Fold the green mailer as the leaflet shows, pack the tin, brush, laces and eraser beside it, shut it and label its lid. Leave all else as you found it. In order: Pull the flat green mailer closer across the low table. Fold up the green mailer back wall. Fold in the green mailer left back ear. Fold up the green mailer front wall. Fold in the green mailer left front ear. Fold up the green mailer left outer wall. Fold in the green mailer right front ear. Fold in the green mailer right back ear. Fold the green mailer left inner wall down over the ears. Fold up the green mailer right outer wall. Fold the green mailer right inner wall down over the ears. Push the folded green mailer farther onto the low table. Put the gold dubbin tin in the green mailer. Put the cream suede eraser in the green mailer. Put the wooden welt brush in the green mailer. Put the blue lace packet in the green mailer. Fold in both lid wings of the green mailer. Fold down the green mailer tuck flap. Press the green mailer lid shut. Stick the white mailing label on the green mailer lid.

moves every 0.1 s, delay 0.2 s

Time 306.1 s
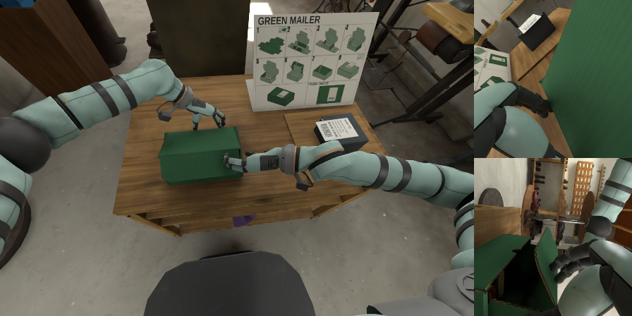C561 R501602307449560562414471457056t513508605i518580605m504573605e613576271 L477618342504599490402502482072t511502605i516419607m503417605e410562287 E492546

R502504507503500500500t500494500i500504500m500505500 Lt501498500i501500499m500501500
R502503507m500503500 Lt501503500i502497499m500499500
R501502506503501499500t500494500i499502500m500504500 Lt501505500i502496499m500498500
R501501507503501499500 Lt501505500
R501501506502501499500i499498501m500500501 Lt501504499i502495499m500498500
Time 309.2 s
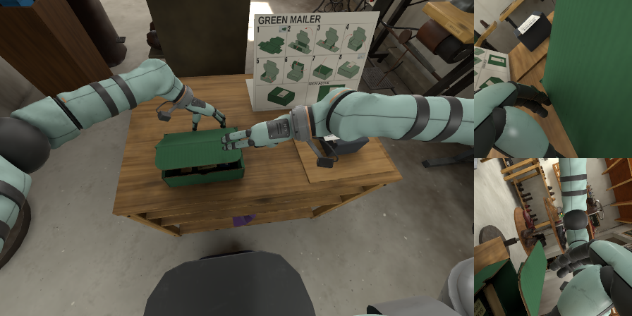C561 R502586303452583529413460470070t513498605i517580606m504580605e613546281 L477618342504599490401502483080t512506605i518410603m503415605e410562286 E492546

R500519489510500502500
R499516495513500502500
R498513500515500502500
R499512502517500502500
R499511502519500502500
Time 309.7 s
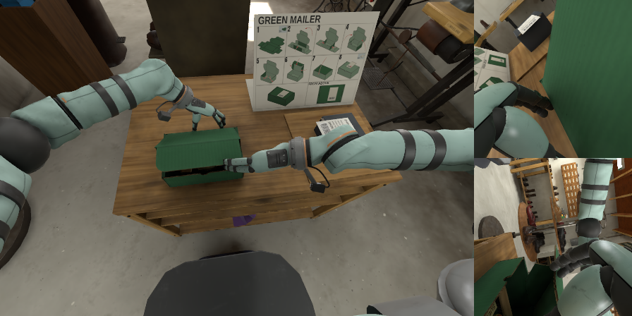C561 R503596299449574544415464462070t513498605i517580606m503581605e615559277 L477618342504599490401502483078t512506605i517415605m503415605e410562287 E492546

R499510502519501502500
R499510503519501503500
R499511504518500503500
R498510505518500502500m500498500 Li501500500
R498509505518500502500i501500499m500497500
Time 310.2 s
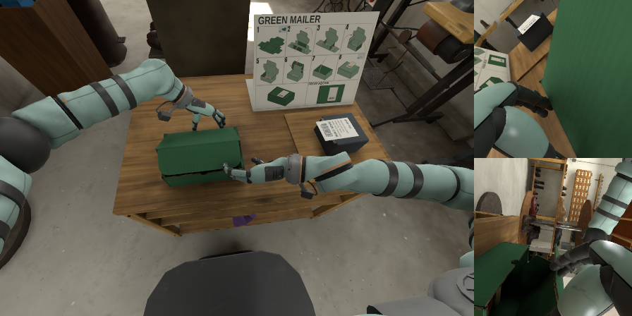C561 R502603302445549568417475451071t513498605i517581606m503582605e615576267 L477618342504599490401502483078t512506605i517415605m503415605e410562287 E492546

R499510505519501502500
R499510505518501502500
R499506503512500501500m501496500
hold
Ri499500501m501496501
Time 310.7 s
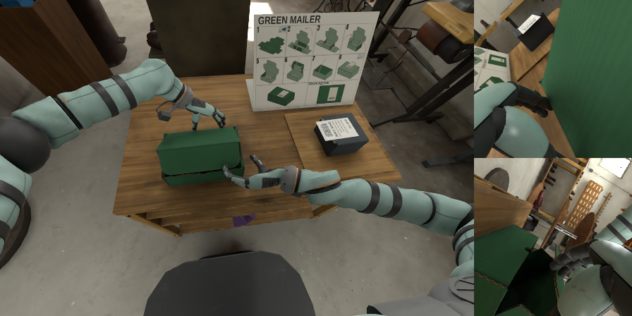C561 R502607305444525579417488445071t513498605i518580605m503582605e613587260 L477618342504599490402502483078t512506605i517415605m503415605e410562287 E492546

R499499501500501500500m501495501
Li502500500
hold
Li502500499
R500499500m501495500
